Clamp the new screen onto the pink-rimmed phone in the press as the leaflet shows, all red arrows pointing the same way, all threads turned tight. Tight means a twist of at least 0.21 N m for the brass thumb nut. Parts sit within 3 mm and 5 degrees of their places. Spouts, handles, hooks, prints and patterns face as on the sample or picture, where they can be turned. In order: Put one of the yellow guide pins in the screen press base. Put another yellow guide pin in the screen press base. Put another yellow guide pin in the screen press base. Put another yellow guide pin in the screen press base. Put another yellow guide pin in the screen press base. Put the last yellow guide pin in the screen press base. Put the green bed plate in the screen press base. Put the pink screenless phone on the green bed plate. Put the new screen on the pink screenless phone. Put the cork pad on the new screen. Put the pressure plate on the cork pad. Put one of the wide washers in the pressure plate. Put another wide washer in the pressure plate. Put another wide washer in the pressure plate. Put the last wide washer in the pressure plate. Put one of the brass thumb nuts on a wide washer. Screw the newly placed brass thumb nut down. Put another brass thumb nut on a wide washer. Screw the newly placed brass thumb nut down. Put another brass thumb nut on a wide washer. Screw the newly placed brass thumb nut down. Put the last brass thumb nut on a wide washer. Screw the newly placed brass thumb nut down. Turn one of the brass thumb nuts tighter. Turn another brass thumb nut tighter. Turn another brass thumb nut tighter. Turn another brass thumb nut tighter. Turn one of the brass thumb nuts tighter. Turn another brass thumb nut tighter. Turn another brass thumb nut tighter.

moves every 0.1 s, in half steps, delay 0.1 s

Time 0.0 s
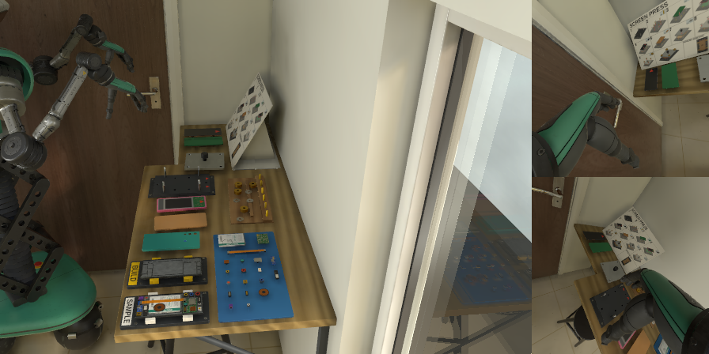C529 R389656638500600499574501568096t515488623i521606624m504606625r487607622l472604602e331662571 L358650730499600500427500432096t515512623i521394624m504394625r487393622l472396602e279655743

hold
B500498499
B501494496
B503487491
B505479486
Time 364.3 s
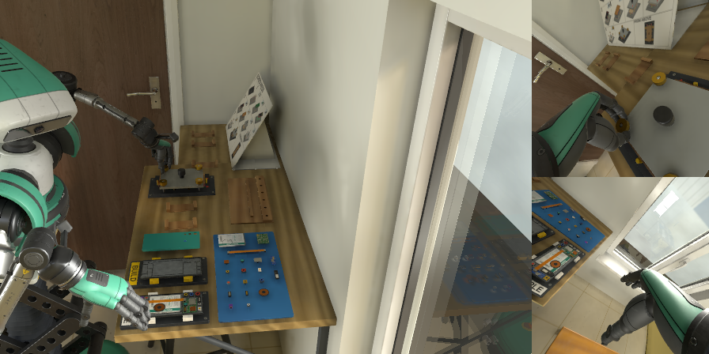C529 R433683430500600499599500513096t515488623i521606624m504606625r487607622l472604602e360701416 L415714650500600500477500403020t515471625i524436625m506436626r490460565l479461559e331642654

L500498500500536500500t502478493i498510497m500511496r500500497l501500497
L500498500500544500500t501479493i499509497m500510496r500500497
L500498498500548500500l500500498
L500498498500548500500r500500497l500500498
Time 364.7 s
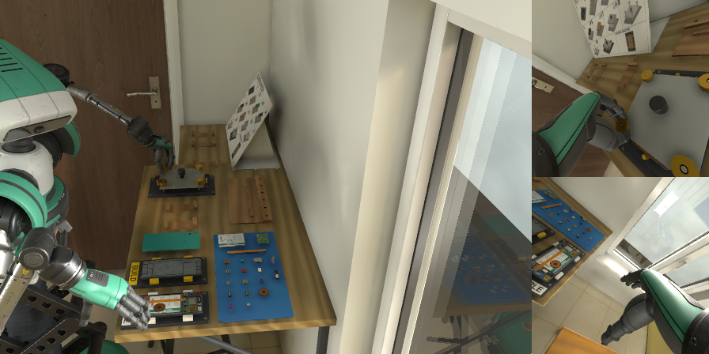C529 R433683430500600499599500513096t515488623i521606624m504606625r487607622l472604602e360701416 L415714650500600500452500412019t515470625i524436625m506437625r490460561l479461555e327635652

L500498500500548500500
L500498500500548498500r500499497l500499498
L500498498500548498500
L500496498500548500500
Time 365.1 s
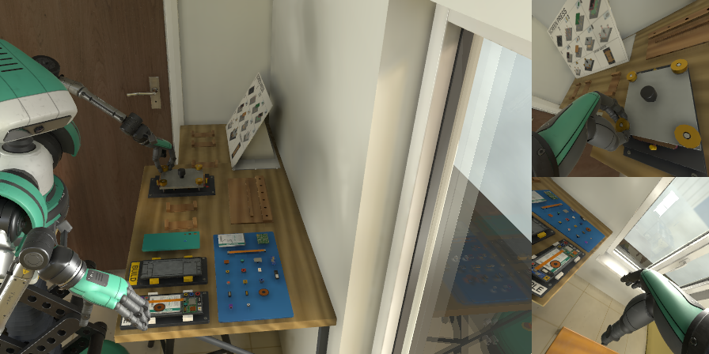C529 R433683430500600499599500513096t515488623i521606624m504606625r487607622l472604602e360701416 L414714650500600500425500434018t515470624i524436625m506437625r491460558l479460553e321627647

L500498498500548500500r499499499l500499499
L500498498500548500500
L500496498500548500500
L500498498500548500500r500499499l500499499
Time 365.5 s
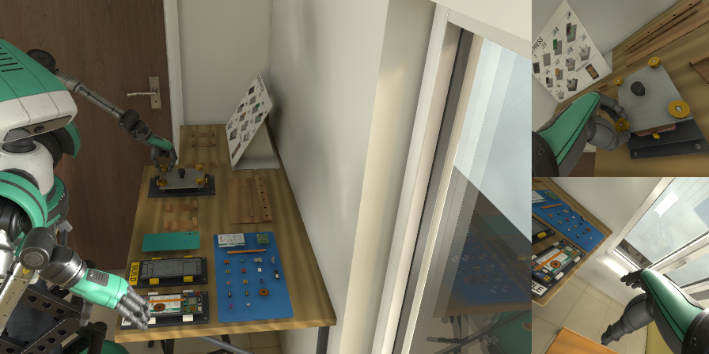C529 R433683430500600499599500513096t515488623i521606624m504606625r487607622l472604602e360701416 L414714650499600500407499463018t515470624i524436625m506436625r490459557l478459552e319621643

L500496500500546498500t501479493i498510497e510482492
L500496502502544498500t500480493i498509497r500499499
L500496502502544498500r500499499
L500496502500546500500t499477492i498511497m500511496
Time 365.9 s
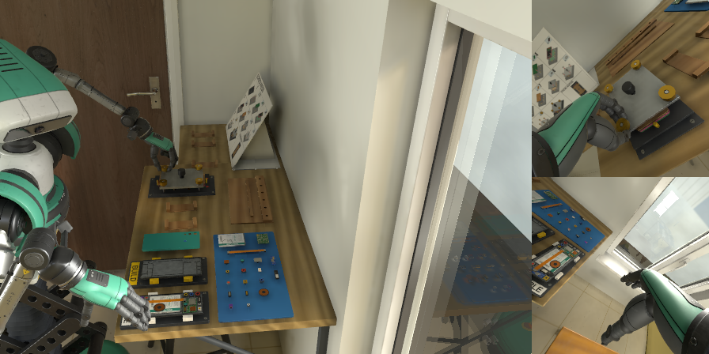C529 R434683430500600499599500513096t515488623i521606624m504606625r487607622l472604602e360701416 L414714650500600501400500495018t517470624i524436625m506437625r490458556l478458551e320618642

L500496500500540500500t499474490i498512496m500512495
L500496500500528500500t498472489i497514495m500513494
L500496500500520500500
L500496500500516500500
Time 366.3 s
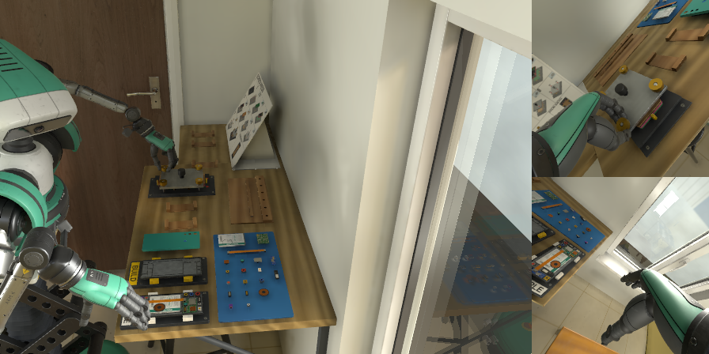C529 R433683430500600499599500513096t515488623i521606624m504606625r487607622l472604602e360701416 L414714650500600500402500520018t518469624i524436625m506437625r490457556l478458551e315631646

L500496500502516500500
L500496500502516500500
L500496500500516500500
L500496500500518500500t496473489
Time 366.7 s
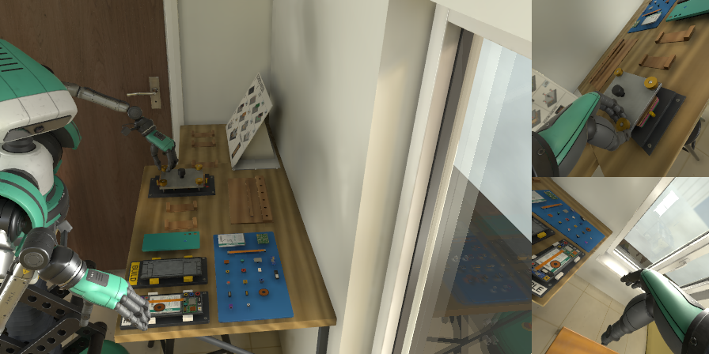C529 R433683430500600499599500513096t515488623i521606624m504606625r487607622l472604602e360701416 L414714650500600500405500530018t518469624i524436625m506437625r490457556l478458551e315634647

L500496500500518500500
L500496500500516500500
L500496500500516500500
L498496500500516500500
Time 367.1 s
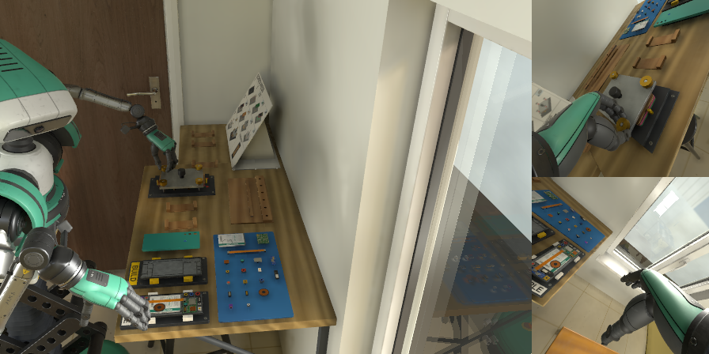C529 R434683430500600499599500513096t515488623i521606624m504606625r487607622l472604602e360701416 L414714650501600500409500542018t518469624i524436625m506437625r490457556l478458551e315637648

L498496500500516500500
L500496500500518502500t494473489
L500496500500518502500
L498496500500516500500
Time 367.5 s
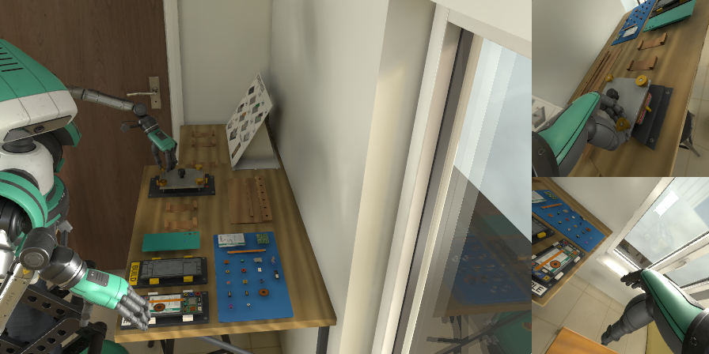C529 R434683430500600499599500513096t515488623i521606624m504606625r487607622l472604602e360701416 L414714650500600500415500552018t517469624i523435625m505437625r490457556l478458551e316640650

L498496500500516500500
L500498500500500500500
hold
hold
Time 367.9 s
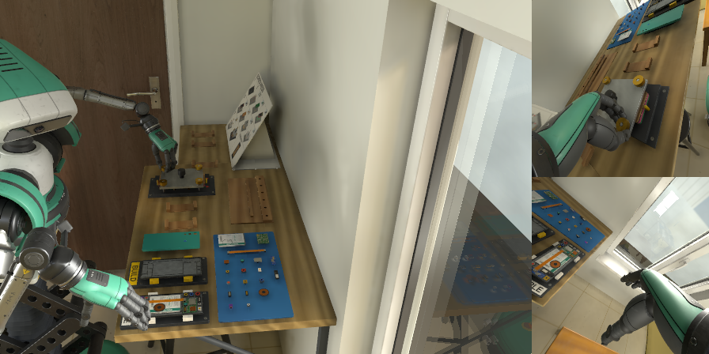C529 R434683430500600499599500513096t515488623i521606624m504606625r487607622l472604602e360701416 L414714650500600500417500556018t516469624i524436625m505437625r490457556l478458551e317641650

L500498500t495474489
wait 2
L500496502500506500500
L498494502500514500500
L498494502500518500500
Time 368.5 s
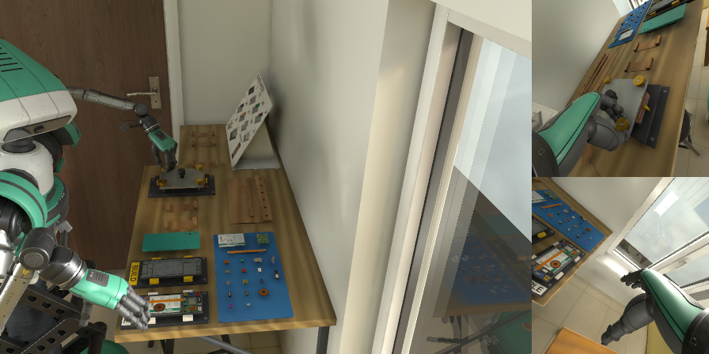C529 R433683430500600499599500513096t515488623i521606624m504606625r487607622l472604602e360701416 L414714650500600500417500556018t516469624i523436625m505437625r490457556l478458551e317641650

L498494502500520500500t494474489
L500494502500520500500
L500496500500520500500
L500496502502520500500
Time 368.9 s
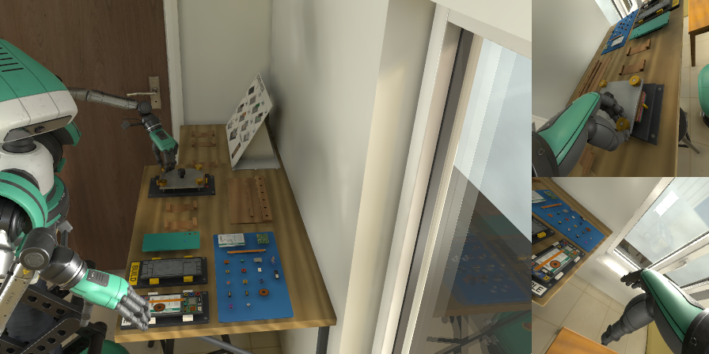C529 R434683430500600499599500513096t515488623i521606624m504606625r487607622l472604602e360701416 L414714650500600500425500566018t515469624i524435625m505436626r490457556l478458551e319643651

L498496502502522500500
L498496502500522500500
L498496500500522500500
L498496500500518500500t494475490i498516495m501514494
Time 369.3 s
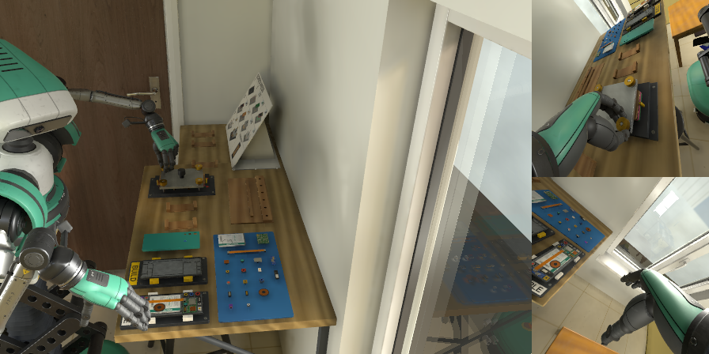C529 R434683430500600499599500513096t515488623i521606624m504606625r487607622l472604602e360701416 L414714650500600500435500576018t515468624i524435625m505436626r490457556l478458551e322645653

L498496500500512500500
L498496500500508500500
L498496500500508500500
L498498500500498500500
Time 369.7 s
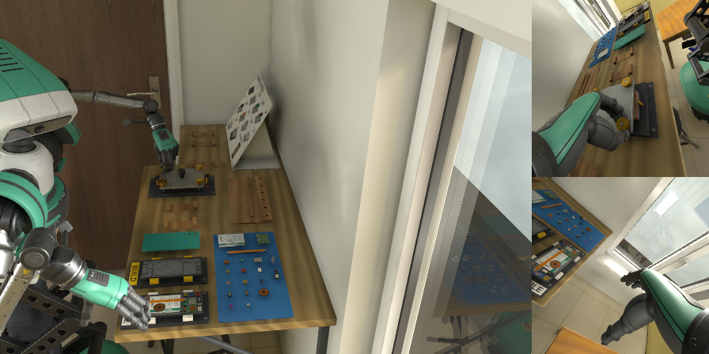C529 R434683430500600499599501513096t515488623i521606624m504606625r487607622l472604602e360701416 L414714650500600500442500581018t515469624i524435625m506436626r490457556l478458551e324646653

hold
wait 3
L498498500t496483494i498510497m500509496
Lt499496499i500502499m500502499
Lt500501500i500499500m500499500
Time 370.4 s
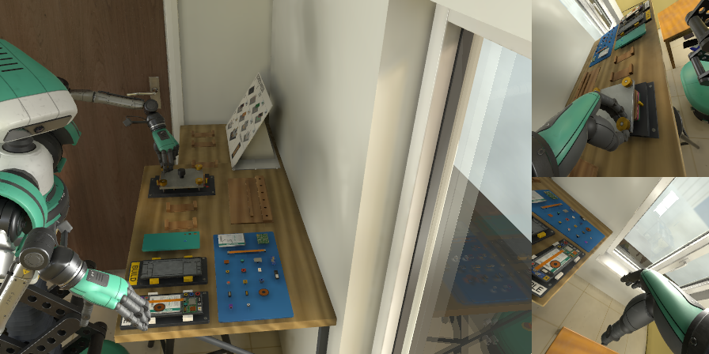C529 R434683430500600499599500513096t515488623i521606624m504606625r487607622l472604602e360701416 L414714650501600500441500581018t515469624i524435625m506436626r490457556l478458551e323646653

Lt500501500i500499500m500499500
Lt499502500i500499500m500499500
Lt499502500i500498500m500498500
Lt499508500i499494500m500494499r500501502l500501501
